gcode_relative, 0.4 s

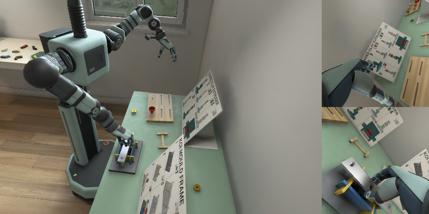R 438 -205 82, 6 -4 -100, 95 32 5, 29, tips 13 18 105, 18 59 106, 3 60 108, -9 34 56. L 400 298 330, 0 0 -100, -100 0 0, 81, tips 13 10 103, 18 -89 104, 3 -89 105, -11 -90 102. Base. Camera 826 -723 792, -32 73 -60, 90 43 6

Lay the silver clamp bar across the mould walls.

T1 G91 G1 X-0.4 Y-0.2 Z-8.6 A0.0 B0.0 C0.0 S13.5
